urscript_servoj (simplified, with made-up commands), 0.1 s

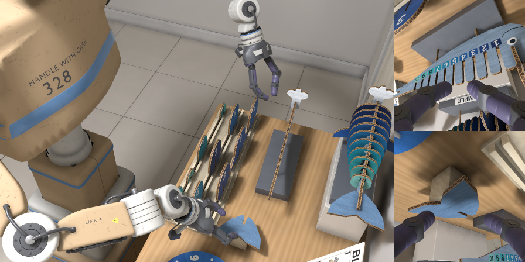R joints 53 23 -68 80 -40 -27 -23, 517 -55 82, 46 48 -75, -73 68 0, 52, tips 0 -35 146, 0 34 146. L joints 81 58 -77 106 -63 -14 16, 493 296 216, 49 -27 -83, 45 89 -2, 15, tips 0 16 146, 0 -15 147. Torso joints 566. Base. Camera 678 -601 1007, -28 63 -73, 91 41 0
right: servoj([0.9273, 0.3929, -1.1914, 1.3966, -0.6990, -0.4753, -0.3937])
right: rq_move(150)
right: set_thumb([0.000, -0.035, 0.146])
right: set_index([0.000, 0.034, 0.146])
left: servoj([1.4061, 1.0185, -1.3404, 1.8560, -1.1033, -0.2386, 0.2776])
left: rq_move(224)
left: set_thumb([0.000, 0.016, 0.146])
left: set_index([0.000, -0.015, 0.147])
set_torso([0.566])
set_base([0.000, 0.000, 0.0000])

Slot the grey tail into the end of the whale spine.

right: servoj([0.9079, 0.3808, -1.2086, 1.3542, -0.6539, -0.4566, -0.4338])
right: rq_move(149)
left: servoj([1.4065, 1.0184, -1.3413, 1.8563, -1.1026, -0.2391, 0.2779])
left: rq_move(225)
left: set_thumb([0.000, 0.017, 0.146])
left: set_index([0.000, -0.016, 0.147])
set_base([0.000, 0.000, -0.0001])
